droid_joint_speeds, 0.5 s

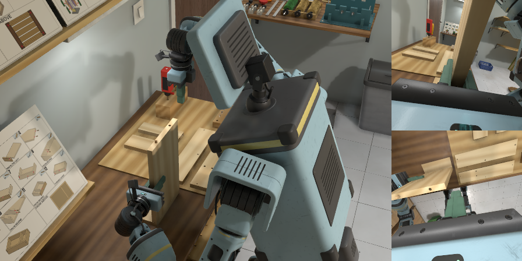R joints 142 30 -83 108 -60 101 -97, 383 -98 388, 1 1 -100, 0 -100 -1, 0. L joints 31 26 -15 116 -70 67 -65, 391 71 175, 0 -100 1, -100 0 0, 18. Torso joints 437. Base. Camera -205 1207 1281, 31 -75 -58, -92 -38 0

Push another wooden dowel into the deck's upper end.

[-0.07, 0.66, 0.01, 0.34, -0.06, 0.12, -0.31, 1.00, 0.00, 0.00, 0.00, 0.00, 0.00, 0.00, 0.00, 1.00, 0.001, 0.000, 0.000, 0.000]
